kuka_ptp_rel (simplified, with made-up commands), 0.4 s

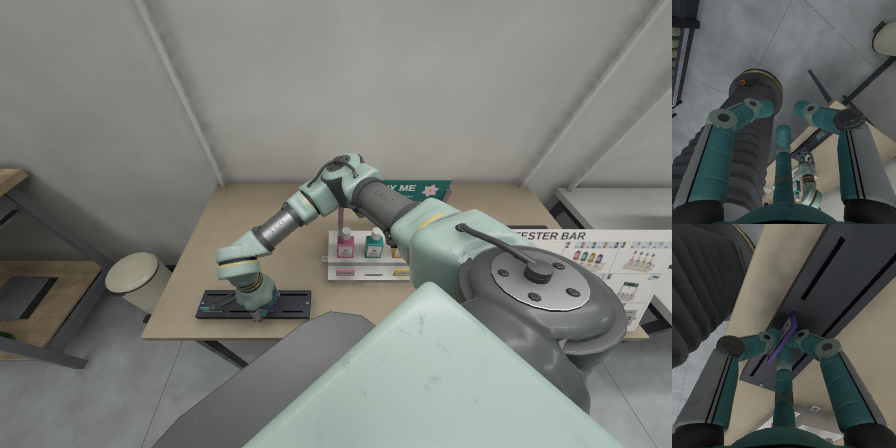R joints 73 20 -107 104 -137 86 -77, 407 -51 864, 0 0 -100, 79 -62 0, 0, tips 0 -11 146, 5 3 146, -6 3 145. L joints 124 83 -98 114 -134 146 0, 335 460 1217, -1 0 -100, 91 42 -1, 26, tips 0 21 147, 18 -10 146, -18 -11 146. Torso joints 483. Base. Head -38 49. Camera 86 -46 1515, 51 -41 -76, -62 -78 0

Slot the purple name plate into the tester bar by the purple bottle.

R: PTP_REL {A1 4.53, A2 2.86, A3 0.99, A4 6.40, A5 2.21, A6 2.95, A7 0.70}
R: GRIP(17.5)
L: PTP_REL {A1 0.03, A2 0.01, A3 0.01, A4 0.06, A5 0.00, A6 0.04, A7 0.03}
L: GRIP(25.5)
